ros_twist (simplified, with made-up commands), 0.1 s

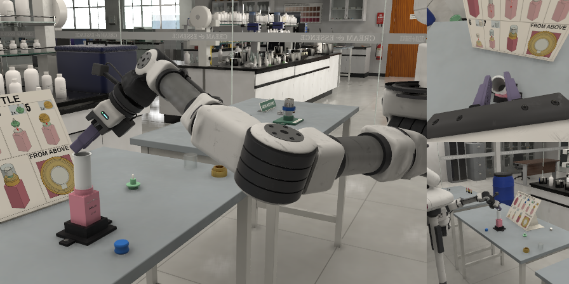R 884 42 197, 74 5 -68, 7 -100 -1, 26. Base. Camera 423 838 428, 22 -94 -25, -97 -23 0

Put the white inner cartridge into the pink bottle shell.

twist: {linear: {x: 0.003, y: 0.006, z: -0.081}, angular: {x: 0.00, y: 0.00, z: 0.00}}
gripper: {position: 0.026}
cmd_vel: {linear: {x: 0.000, y: 0.000}, angular: {z: 0.00}}
